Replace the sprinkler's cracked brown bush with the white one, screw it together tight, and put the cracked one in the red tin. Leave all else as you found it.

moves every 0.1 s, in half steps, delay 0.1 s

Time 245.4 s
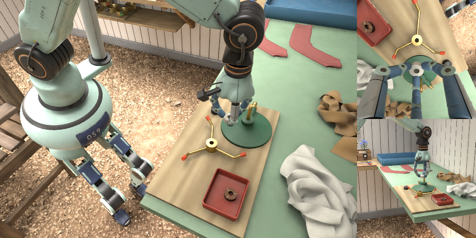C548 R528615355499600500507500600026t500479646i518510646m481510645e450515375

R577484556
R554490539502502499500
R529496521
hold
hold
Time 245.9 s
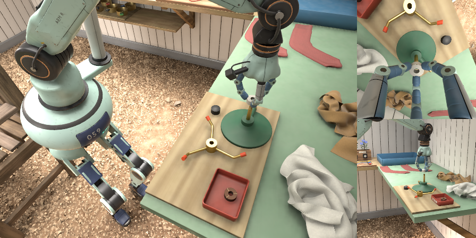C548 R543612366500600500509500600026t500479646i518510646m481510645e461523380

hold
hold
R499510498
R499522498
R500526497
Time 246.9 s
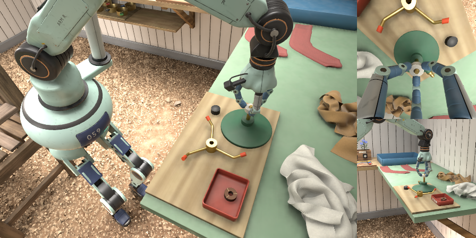C548 R543621365500600500509500600026t500479646i518510646m482510645e463525379

R500544500
R500532500
R500516500
hold
hold
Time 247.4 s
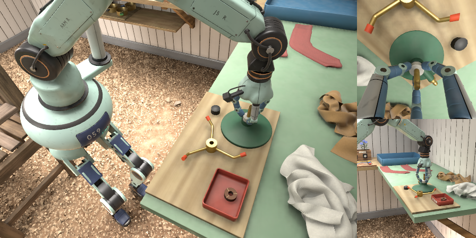C548 R543630365500600500509500600026t500479646i518510646m482510645e466529378

Rt500508497i489493495m511494495
Rt500503499i496498499m504498499
R500498500t500499500i501501500m499501500
Rt500497500i503502500m497502500
Rt500495500i504502500m496502500
Rt500492500i507504500m493504500
Ri505503500m495503500
hold
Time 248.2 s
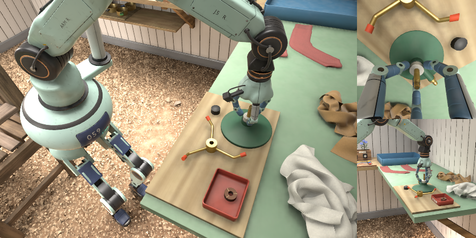C548 R543629365500600500509500600037t500473646i523513646m477513646e466529378

hold
R500498500t500500501m500500501
R500492500
R500472500
R496450498
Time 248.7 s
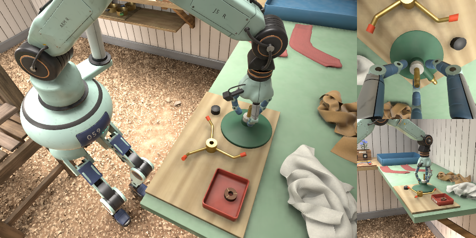C548 R543628365500600500509500600044t500470647i526515646m474515647e465528379

R477430487500504500500
R454426470498508501500
R427460453500510500500
R407502443500510500500
R405536440500512500500
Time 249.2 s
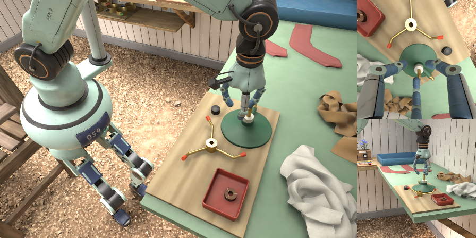C548 R531614358501600500515500599044t500470647i526515646m474515647e455518377

R412556447500512503500
R436560461500510503500
R464548477500506500500
R484530490
hold
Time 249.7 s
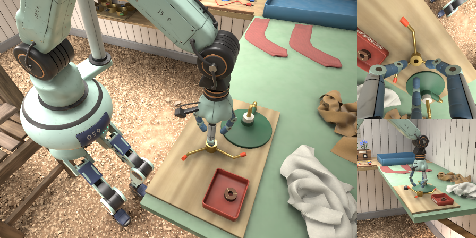C548 R514627347501600500523499597044t500470647i526515646m474515647e447513372

hold
hold
hold
R501518502
R503536500
R502546499
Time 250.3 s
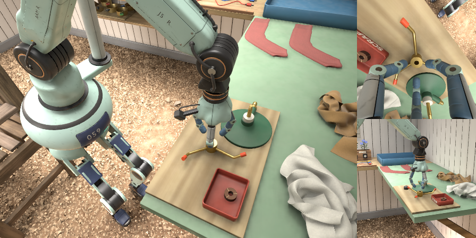C548 R513629347500600500523500597044t500470647i526515646m474515647e448514372

R500546500
R500534500
R500522500t500506500i495498500m505497500
R500510500i491495500
R500506500t500506500m505497500
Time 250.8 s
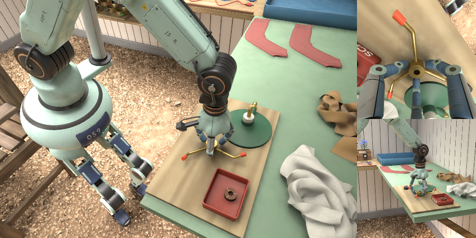C548 R514639347500600500523500597042t500471647i525514646m475514647e452518370

Rt500506500i496498500m505497500
Rt500501499i499499499m501499499
Rt500509496i489493495m510494495
Rt500515493i480488489m518490490
R500496500t500515493i480488489m518490490
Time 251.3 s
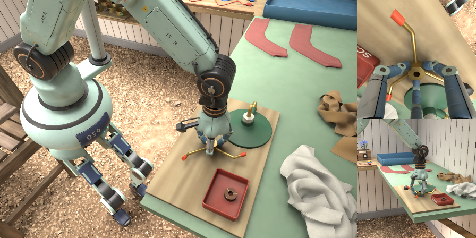C548 R514640347500600500523500597030t500477647i520512647m480511646e453518370

R500476500m517491491
R504450502500502500500
R518424514500508500500
R537406524500514500500t500515494i480488489m518490491
R561414539500520500500t500517492i477487487m521489489
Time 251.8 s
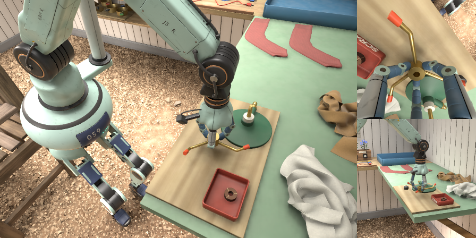C548 R515630348500600500526500597027t500478646i519511646m481511646e449515372

R579432550501526502500t500519491i475485485m523487487
R591448558501528502500t500520490i474485483m524487485
R587460556500528500500
R573472547500524500500m523487486
R550484532500518500500
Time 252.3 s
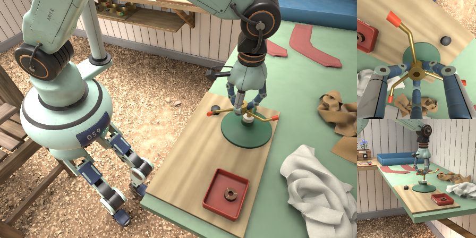C548 R536613361499600500548500588027t500478646i519511646m482511645e457519378

R526492517
hold
R500498500500500497500
hold
hold
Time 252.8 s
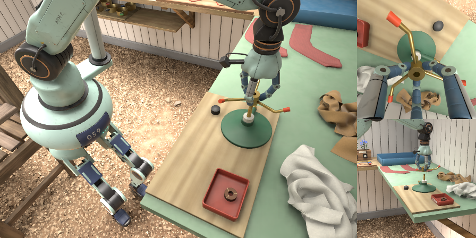C548 R543611366500600500555500584027t500478646i519511646m482511645e461523380

R499512498
R500526497
R502530499
R500528500
R500530500
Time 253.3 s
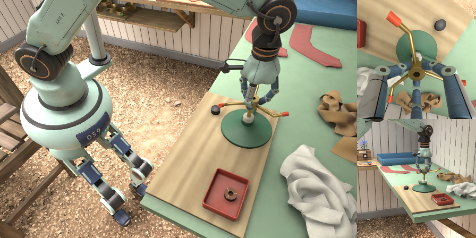C548 R544615365500600500555500584027t500478646i519511646m482511645e462524379

R499536498
R500538500
R500532500
R500518500
hold
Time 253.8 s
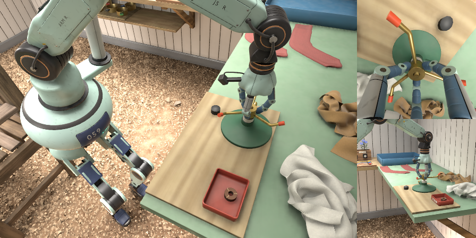C548 R544625365500600500555500584027t500478646i519511646m482511645e464527379

hold
hold
R500500500t500510496i486492493m512493494
Rt500501500i499500500m501500500
R500498500t500498500i502501500m498501500
Rt500496500i503502500m497502500
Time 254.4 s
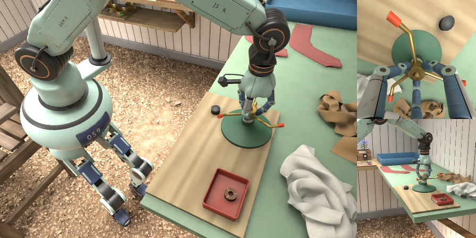C548 R543625365500600500555500584028t500478646i520511646m481511646e465527379

Rt500493500i505503500m494503500
Rt500493500i506503500m494503500
Rt500496500i504502500
hold
hold
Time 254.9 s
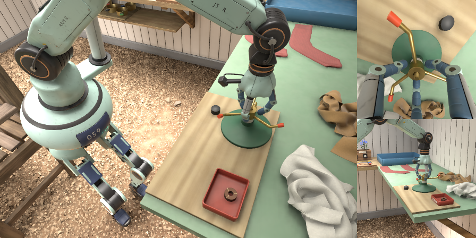C548 R544625365500600500555500584044t500469646i526515646m475515646e464527379

R500498500
R500486500
R500466500
R491458507500496500500
R476460519500488500500
R456478537500476500500
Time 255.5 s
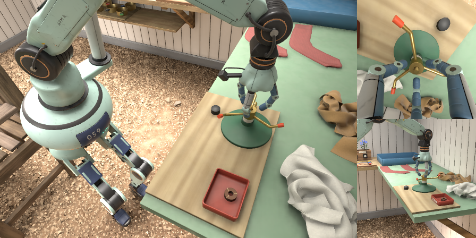C548 R543619366500600500554500584045t500469646i526515646m474515646e462525379

R435504556501468502500
R422528566501462502500
R424544565500460500500
R438548551500462500500
R462546532500470503500
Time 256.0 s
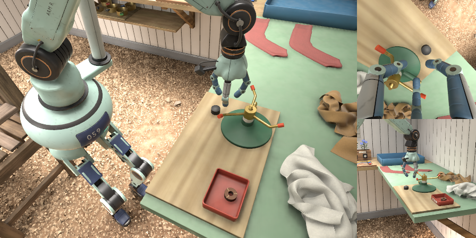C548 R526622380501600500526500596045t500469646i526515646m474515646e451513385

R484532515501480502500
R495516507
hold
hold
hold
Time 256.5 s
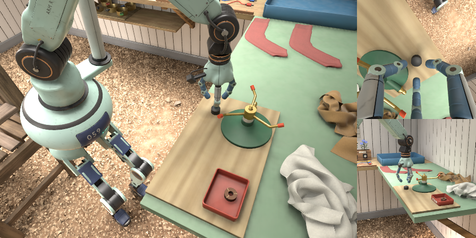C548 R521629385500600500510500599045t500469646i527515646m474515646e451513386

hold
R502518499
R502536499
R501544502
R501542502
R500532500
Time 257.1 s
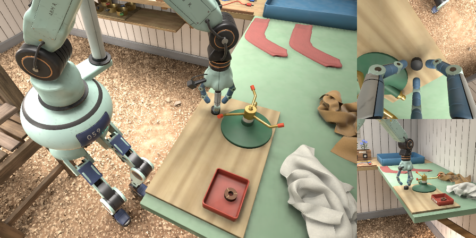C548 R521635385500600501511500599045t500469646i527515646m474515646e454515386

R500520500t500505500i495497500m504498500
R500510500t500511500i490495500m509495500
R500504500t500502500i498499500m501499500
Rt500507498i490494496m510494497
Rt500504500i496498500m503498500
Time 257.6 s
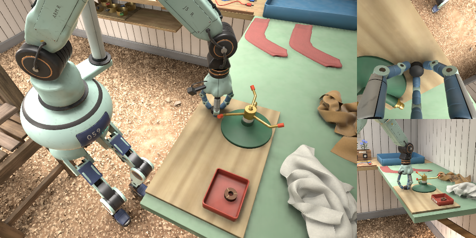C548 R521640385500600500511500599031t500477646i520512647m479512646e457518385

Rt500504501i497498501
Rt500503498i495497498m505498498
R500498500t500510494i485491491m515492492
R500480500t500517491i477487485m523487486
R503456498500494500500i479488487
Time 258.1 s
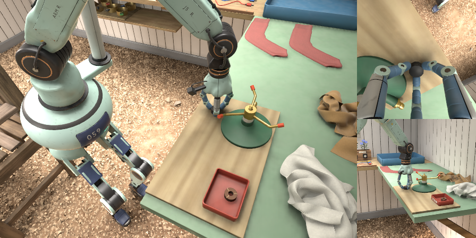C548 R521640385500600500511500599027t500478646i518510646m481511646e457518385

R519436485500470500500m521488488
R537426469500442500500
R553424454500416500500
R562428446498400501500
R567436443500392500500
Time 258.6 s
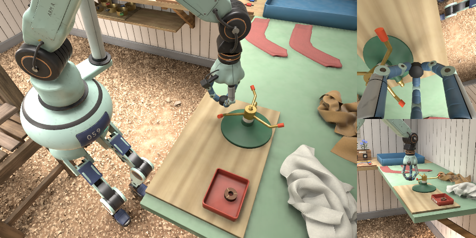C548 R528623379500600500472500596025t500479645i517510645m482510645e454515384

R565446444500396500500
R553466454499410498500
R535486470499432498500
R519496485499462498500
R506500495500486500500
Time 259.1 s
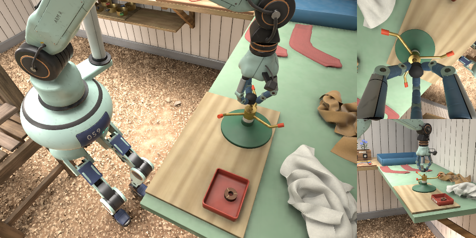C548 R543612366500600500409500541025t500479645i517510645m482510645e461523380

hold
hold
hold
R499514498
R499526498
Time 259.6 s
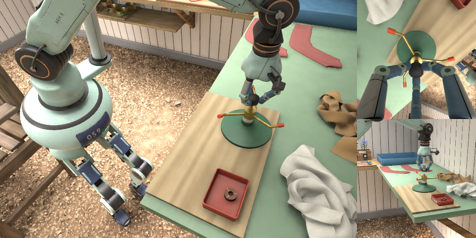C548 R543612365500600500407500536025t500479645i517510645m482510645e461523380

R500528500
R500520500499502498500
R500510500499516498500
R502502499500534500500
R502502499500556500500
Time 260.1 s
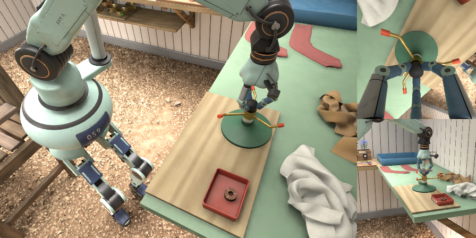C548 R543617365500600500410500544025t500479645i517510645m482510645e462524379

R502502499500574500500
R502502499500596500500
R502502499500610500500
R502502499500616500500
R502502499500618500500
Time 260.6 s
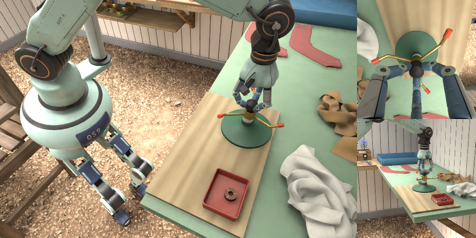C548 R543617366500600500470500596025t500480645i518510645m482511645e462525379

R502502499500618500500
R502502499500618500500
R502502499500620500500t500515493i478489487m519487489
R502502499500618500500
R500502500500618500500
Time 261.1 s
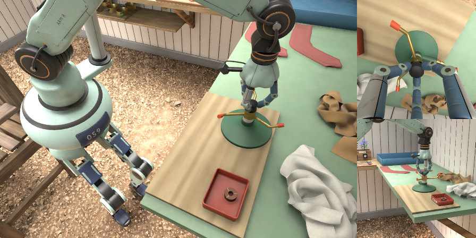C548 R543617366500600500572500570025t500479645i518509645m483511645e463525379

R502502499499618498500
R502502499499616498500
R500502500500616500500
R502502499502616499500
R502502499502614499500
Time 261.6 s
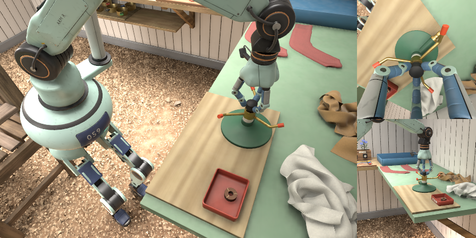C548 R543617366500600500595500468025t500479645i518509645m482510645e463525379

R499502498500616500500
R500502500500618500500
R500502500500618500500
R500502500500618500500
R500502500500618500500
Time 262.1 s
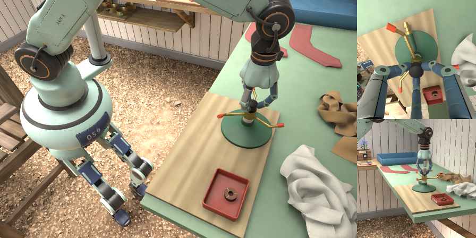C548 R543617366500600500516500401025t500479645i517510645m482510645e462525379

R500502500500616500500i478490488
R500502500500616500500
R500502500500618500500
R500502500500618500500
R500502500500610500500t500512495i483492492m515491492
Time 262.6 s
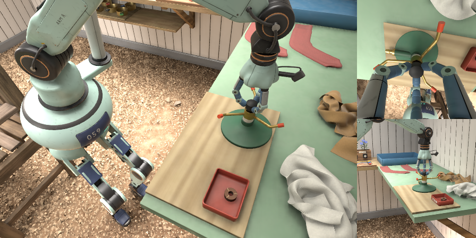C548 R543617365500600500419500441025t500479645i517510645m482510645e462525379

R500502500500592500500t500504499i494497498m505497498
R500502500498564501500t500499500i501500500m499500500
R502502499498534501500t500497500i502502500m498501500
R503502500500510500500t500495500i504503500m496502500
Rt500493500i507504500m494503500
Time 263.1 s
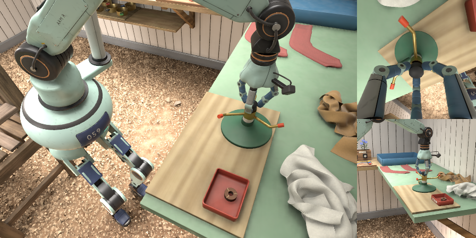C548 R543618365500600500400500498030t500477646i519511645m479512645e463525379

R500500500t500494501i506503501m494504501
R498500501500494500500m496502501
R498498501500468500500i502501501
R500494500500438500500
R500496500500410500500
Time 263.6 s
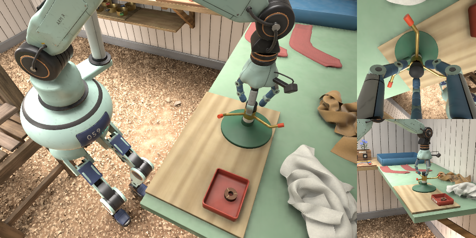C548 R543617366500600500402500482044t500470647i526515646m474515646e462525379

R500498500500392500500
R500500500500382500500
R500500500500380500500
R500500500500380500500
R500500500500382500500
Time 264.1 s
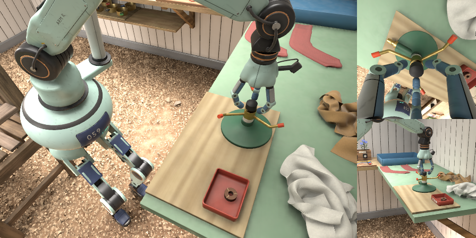C548 R543617366500600500465500406044t500470647i526515647m474515646e462524379

R500500500500382500500
R500500500500382500500
R500500500500382500500
R500500500500380500500
R500500500500382500500
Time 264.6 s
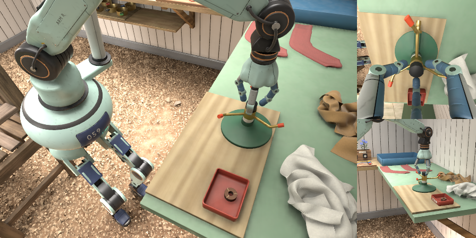C548 R543617366500600500568500427044t500470647i526515647m474515646e462524379

R500500500500380500500
R500500500498380501500
R500500500498382501500
R500500500500380500500
R500500500500380500500
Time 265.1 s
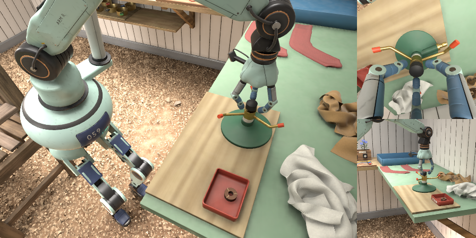C548 R543617366500600500596500529044t500470647i526515647m474515646e462524380

R500500500500382500500
R500500500500380500500
R500500500500380500500
R500500500500382500500
R500500500500382500500
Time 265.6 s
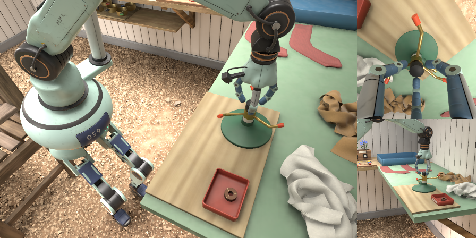C548 R543617366500600500516500599044t500470647i526515647m474515646e462524379

R500500500500382500500
R500500500500380500500
R500500500500384500500t500505500i496498500m505498500
R500500500499400498500m509495500
R500500500499420498500t500505500i496498500m504498500
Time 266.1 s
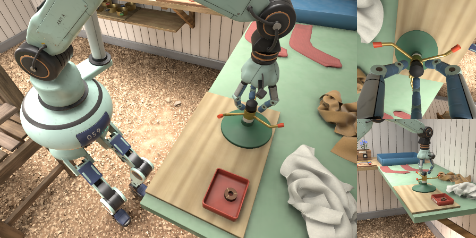C548 R543617366500600500420499561040t500472647i524514647m476514646e463525379

R500500500500454500500t500505500i496498500m504498500
Rt500505500i496498500m503499500
Rt500502499i497499499m503498499
Rt500508496i490494495m511494495
R500500500500506500500t500514493i482489490m519489490
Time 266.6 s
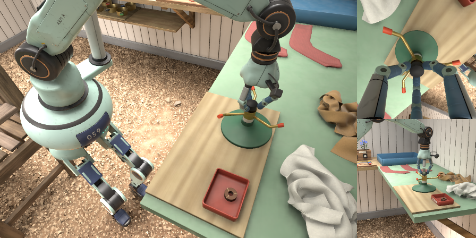C548 R544617366500600500407500536029t500478646i520512646m481511646e462525379

R500500500500530500500t500518491i477487486m523486486
R500498500500562500500i478487487
R500498500500590500500t500517492i478488487
R500498500500610500500
R500498500500616500500i477489487
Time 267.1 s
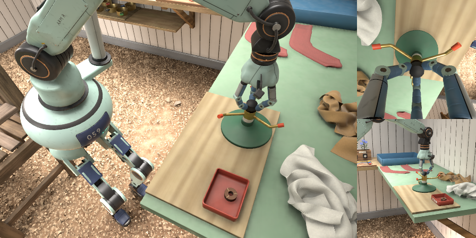C548 R544617366500600500438500578025t500480645i519510645m483510646e463525379

R500498500500618500500
R500498500500618500500
R500498500500618500500
R500498500500620500500
R500498500500618500500
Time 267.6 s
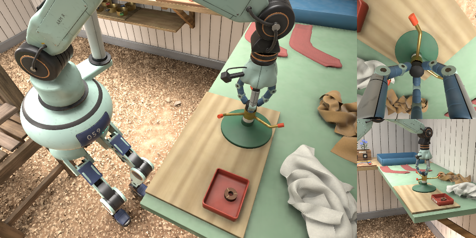C548 R544617366500600500542500591025t500480645i519510645m483510646e462524379

R500498500500618500500
R500498500501618502500
R501498502500620500500
R501498502500620500500
R501498502500620500500
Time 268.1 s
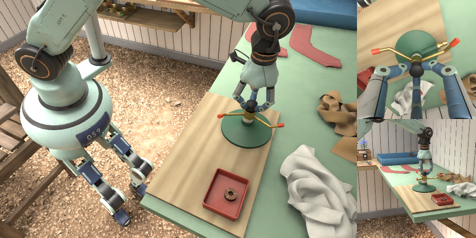C548 R543617365500600499600500502025t500479646i519510645m483510646e463525379

R500498500500618500500i478490488m521486487
R500498500500618500500
R501498502502620499500
R501498502499620498500
R500498500499620498500
